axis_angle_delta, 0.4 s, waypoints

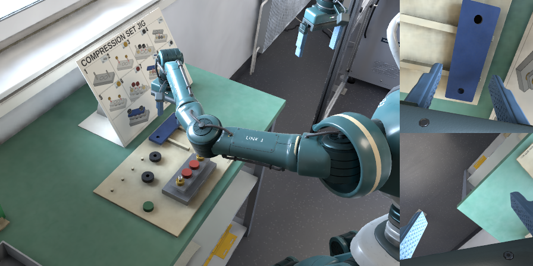R 416 17 326, 0 0 -100, 0 100 0, 110. L 576 400 70, -1 1 -100, 83 56 0, 62. Base. Camera -366 798 933, 65 -35 -67, -43 -90 5

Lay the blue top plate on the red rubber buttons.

left position: 0.0 0.1 -3.3; rotation: 0.03 -0.11 0.99 0.7
base: 0.0 0.0 0.0
